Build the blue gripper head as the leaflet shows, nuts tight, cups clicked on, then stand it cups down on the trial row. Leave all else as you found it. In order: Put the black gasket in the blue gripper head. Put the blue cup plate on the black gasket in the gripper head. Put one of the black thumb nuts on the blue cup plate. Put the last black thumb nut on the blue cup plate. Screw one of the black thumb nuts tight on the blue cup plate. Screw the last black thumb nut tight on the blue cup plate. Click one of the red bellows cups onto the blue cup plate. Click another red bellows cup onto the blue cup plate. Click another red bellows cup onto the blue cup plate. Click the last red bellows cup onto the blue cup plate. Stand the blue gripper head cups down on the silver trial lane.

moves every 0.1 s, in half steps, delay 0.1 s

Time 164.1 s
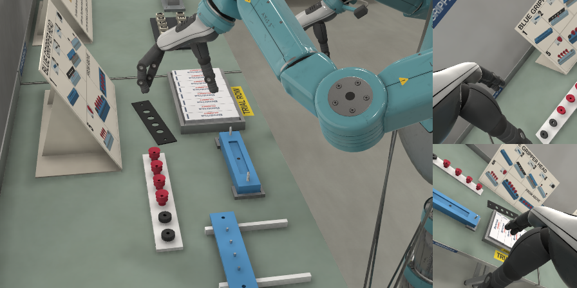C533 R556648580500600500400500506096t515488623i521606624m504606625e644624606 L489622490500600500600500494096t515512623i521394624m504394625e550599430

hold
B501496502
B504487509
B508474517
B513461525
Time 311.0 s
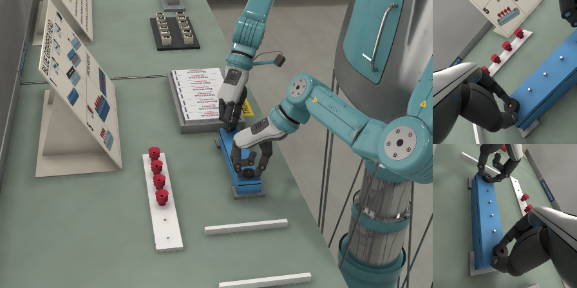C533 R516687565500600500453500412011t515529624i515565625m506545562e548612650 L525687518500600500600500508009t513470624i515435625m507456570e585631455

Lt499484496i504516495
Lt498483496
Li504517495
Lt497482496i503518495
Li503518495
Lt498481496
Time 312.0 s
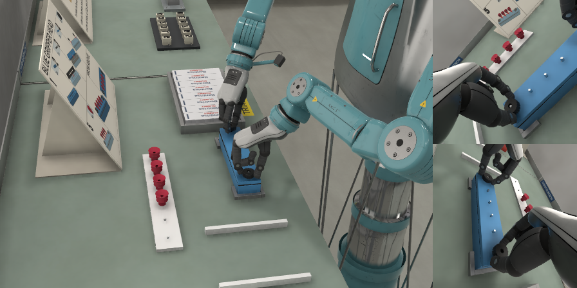C533 R516687565500600500453500411011t515529624i515565625m506545562e548612650 L525687518500600500600500508008t510469626i525436626m507456570e585631456

Lt493501498i502498499
Lt502505499i496496499
Lt509507500i490495500
Lt512505500i488496500
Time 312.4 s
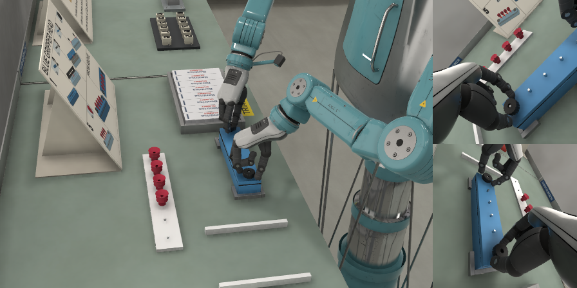C533 R516687565500600500453500411011t515529624i515565625m506545562e548612650 L525687518500600500600500508011t503470624i526434625m507456570e585631456

Lt499499500i501500500
Lt503501500i498500500m500501503
Lt505502500i497500500m500501505
Rt501511497i502490497 Lt507503500
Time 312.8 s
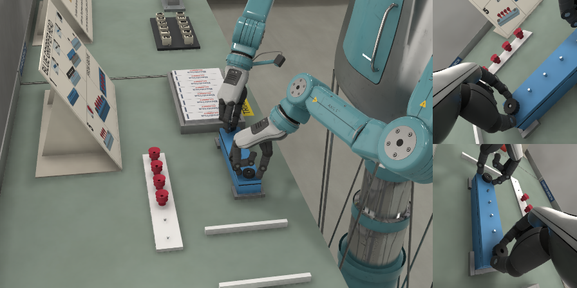C533 R516687565500600500453500411011t515529624i515565625m506545562e548612650 L525687518500600500600500508014t509473624i520432625m507456571e585631455

Rt500503499i500497499m500500501
Rt500495500i500505500m500500502
Rt498496500i502504500m500500503 Li499500500
Rt492498500i507502500m500500503
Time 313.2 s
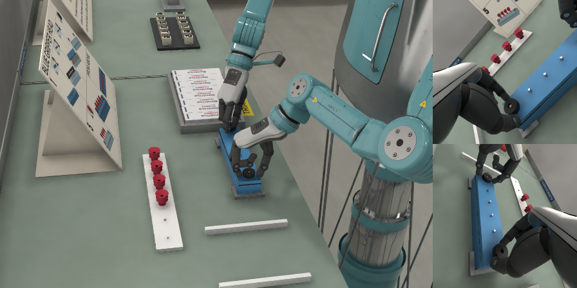C533 R516687565500600500453500411014t515526624i516567625m506545564e548612650 L525687518500600500600500508017t515476624i516431625m507457575e585631455

Rt487503500i513497500
Rt485507500i514494500m500500502
Rt490508500i509493500
Rt499509500i502492499m500499502
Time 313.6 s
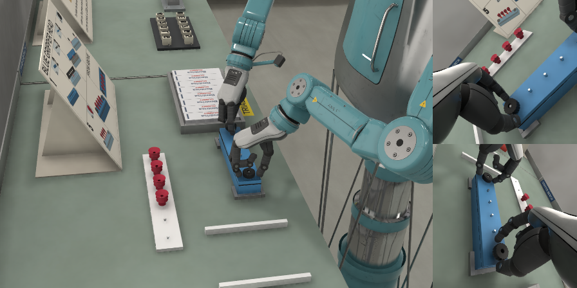C533 R516687565500600500453500411011t501529624i530564625m506545566e548612650 L525687518500600500600500508017t515475624i515431625m507457575e585631455

Rt506511499i496490498
Rt509511499i494489497
Rt510507499i495493498
Ri495494498
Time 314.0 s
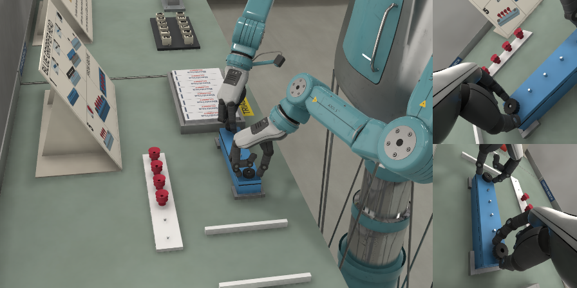C533 R516687565500600500453500411001t501535624i529558624m506544568e548612650 L525687518500600500600500508017t515475624i515431625m507457575e585631455

Rt510506499i494494498
Rt511507498i494494497m500500501
Rt512507498i494494497
Rt512508497i493494497
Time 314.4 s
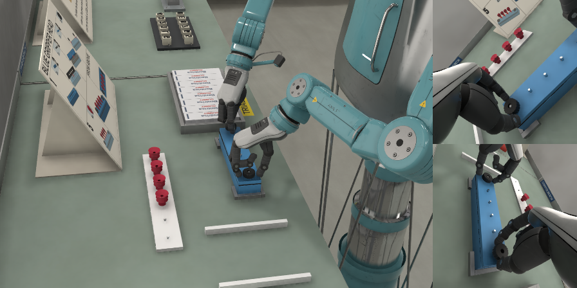C533 R516687565500600500454500411006t505531624i525561625m506544568e548612650 L525687518500600500600500508017t515475624i515431625m507457575e585631455

Rt512510497i493493497
Rt511511497
hold
Rt504500499i498502500
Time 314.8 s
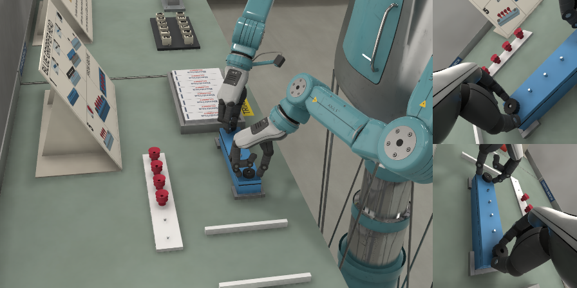C533 R516687565500600500454500411011t514528625i516564625m506544569e548612650 L525687518500600500600500508017t515475624i515431625m507457575e585631455

Rt502497499i498505500
Rt501496499
Rt495498500i504503500
Rt488501500i511499500
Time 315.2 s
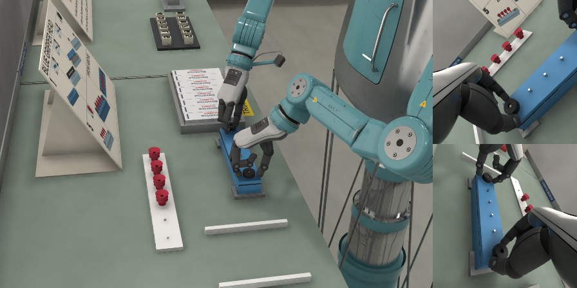C533 R516687565500600500454500411016t517525624i515569625m506544569e548612650 L525687518500600500600500508017t515475624i515431625m507457575e585631455

Rt484506500i516494500
Rt486508500i513493500
Rt494509500i505492499
Rt503510499i498490498
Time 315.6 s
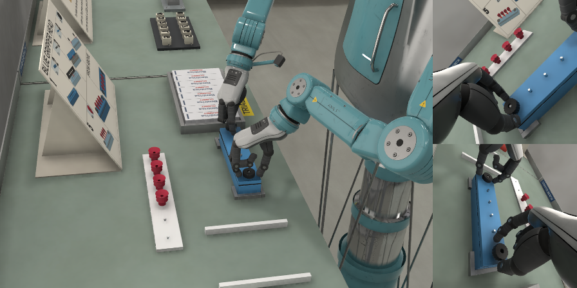C533 R516687565500600500453500411008t500530624i531563625m506544569e548612650 L525687518500600500600500508017t515475624i515431625m507457575e585631455

Rt508511499i494489497
Rt510507500
hold
Rt510506499i495494498
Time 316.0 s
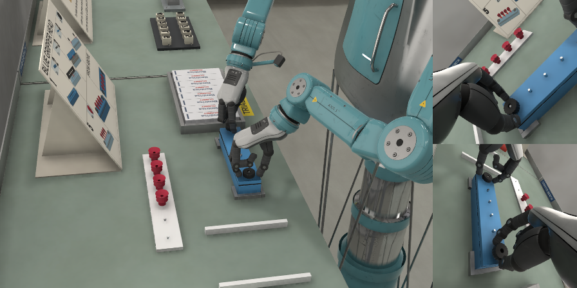C533 R516687565500600500453500411002t502534624i529558624m506544569e548612650 L525687518500600500600500508017t515475624i515431625m507457575e585631455

Rt511507498i494494498
Rt512507498i493494498
Rt512508497i493494497
Rt512509497i493493497
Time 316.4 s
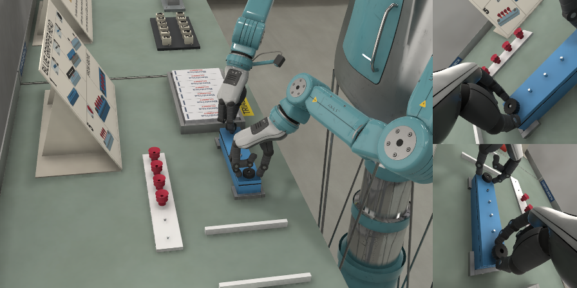C533 R516687565500600500454500411007t506530624i524562625m506544569e548612650 L525687518500600500600500508017t515475624i515431625m507457575e585631455

Rt511510497i494492497
Rt509511497
Rt505501500i498501500
Rt503498499i499504500
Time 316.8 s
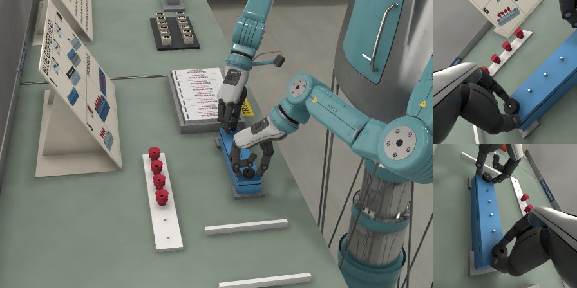C533 R516687565500600500454500411011t515528625i516564625m506544569e548612650 L525687518500600500600500508017t515475624i515431625m507457575e585631455

Rt502496500i499505500
Rt499497500i502504500
Rt491499500i508501500
Rt485504500i514496500
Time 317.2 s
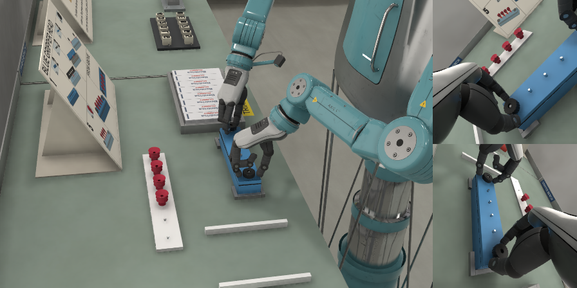C533 R516687565500600500454500411017t516524624i516569625m506544569e548612650 L525687518500600500600500508017t515475624i515431625m507457575e585631455

Rt484508500i514493500
Rt491509499i509492499
Rt500510499i501491498
Rt507511499i495489498
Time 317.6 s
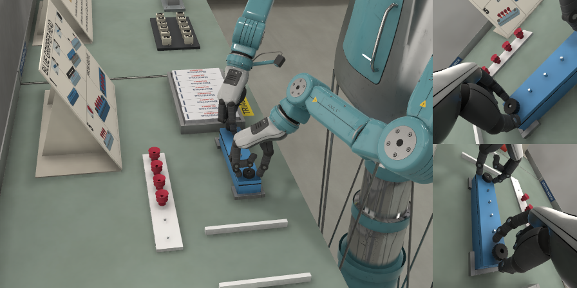C533 R516687565500600500453500411006t499532624i532562625m506544569e548612650 L525687518500600500600500508017t515475624i515431625m507457575e585631455

Rt508511499i493489498
Rt509507500i495493499
Rt510506499i495494497
Rt511506499i495495497
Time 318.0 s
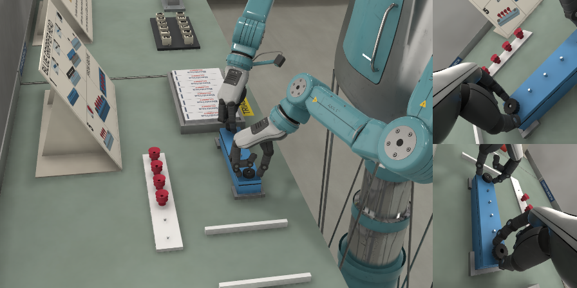C533 R516687565500600500454500411003t501533624i528558625m506544569e548612650 L525687518500600500600500508017t515475624i515431625m507457575e585631455

Rt512507498i494495497
Rt512508497i493494497
Rt512509497i493493497
Rt511510497i494492497
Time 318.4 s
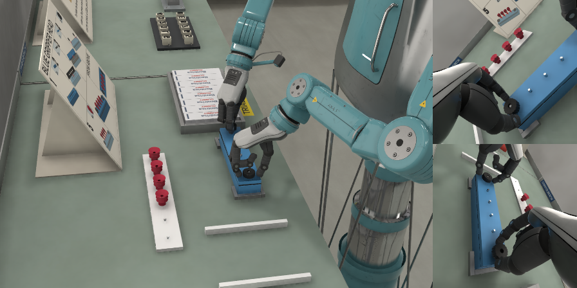C533 R516687565500600500454500411009t508530624i522563625m506544569e548612650 L525687518500600500600500508017t515475624i515431625m507457575e585631455

Rt510511497i496491497
hold
Rt503499499i498502500
Rt502496499i499505500
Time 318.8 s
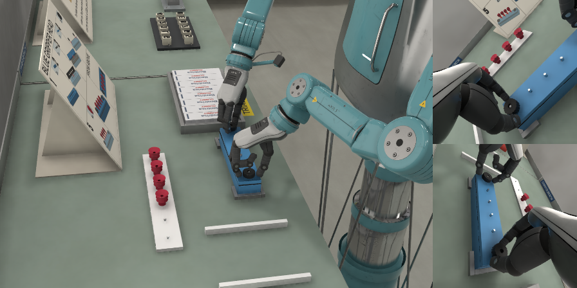C533 R516687565500600500454500411011t516528625i516564625m506544569e548612650 L525687518500600500600500508017t515475624i515431625m507457575e585631455

Rt500496500
Rt494498500i505503500
Rt487502500i512498500
Rt483507500i515494500
